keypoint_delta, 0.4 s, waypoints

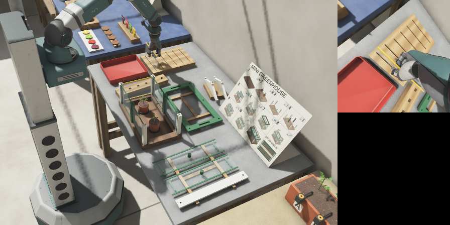R -69 1148 1711, -53 80 -29, 70 60 38, 0, tips 19 62 114, 22 69 93, 5 70 98. Base. Camera 1233, 3 68 73, 100 -5 0

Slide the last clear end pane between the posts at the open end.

R501472499499501500500501500t503512490i500500500m500497501 B500500500
